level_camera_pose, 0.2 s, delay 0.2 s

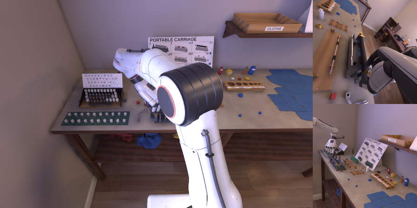R 1 564 520, 0 100 1, 89 0 -46, 0, tips 25 50 154, 27 79 156, 9 64 89, -14 61 80, -31 59 72. Base. Camera 628, 0 71 71, 100 0 0
R500641380500600501589500454000t500500500i500500500m500500500r500500500l500500500 B500500500

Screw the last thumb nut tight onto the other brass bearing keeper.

R500641379500600500594500465003t500498500i500501500l501500501
